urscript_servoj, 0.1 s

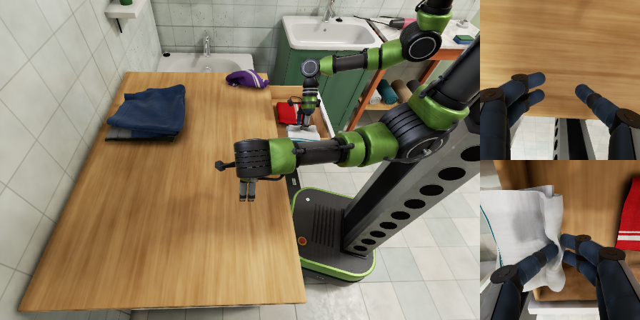R joints -2 -13 82 41 -85 64, 318 -136 825, -1 5 -100, 31 -95 -5, 1, tips 0 -11 145, 12 8 146, -12 8 147. L joints 26 1 91 40 -98 84, 452 328 952, 0 0 -100, 29 -96 0, 36, tips 0 27 146, 12 -26 147, -12 -26 147. Torso joints 833. Base. Camera 380 705 1564, 15 -60 -78, -96 -28 3
servoj([-0.0285, -0.2207, 1.4283, 0.7134, -1.4849, 1.1189]) # right
rq_move(252) # right
set_thumb([0.000, -0.011, 0.145]) # right
set_index([0.012, 0.008, 0.146]) # right
set_middle([-0.012, 0.008, 0.147]) # right
servoj([0.4601, 0.0247, 1.5823, 0.6922, -1.7029, 1.4651]) # left
rq_move(182) # left
set_thumb([0.000, 0.027, 0.146]) # left
set_index([0.012, -0.026, 0.147]) # left
set_middle([-0.012, -0.026, 0.147]) # left
set_torso([0.833])
set_base([0.000, 0.000, 0.0000])

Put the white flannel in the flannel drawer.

servoj([0.0459, -0.1836, 1.3470, 0.6954, -1.5000, 1.0395]) # right
rq_move(255) # right
set_thumb([0.000, 0.012, 0.133]) # right
set_index([0.012, -0.010, 0.138]) # right
set_middle([-0.012, -0.011, 0.138]) # right
rq_move(181) # left
set_thumb([0.000, 0.028, 0.146]) # left
set_base([0.000, 0.000, -0.0004])
